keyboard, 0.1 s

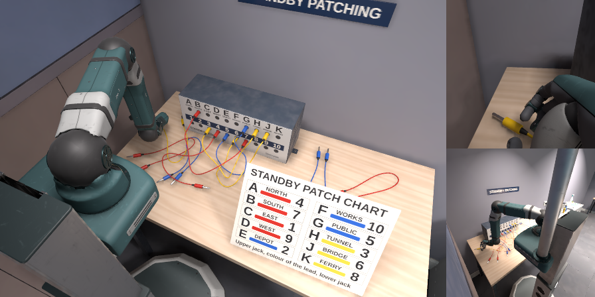R -350 925 951, -50 74 45, 64 -3 77, 15, tips 17 26 106, 18 68 108, 6 44 74. Base. Camera 963, -3 76 65, 100 5 0

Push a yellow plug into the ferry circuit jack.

> f1 w2 x1
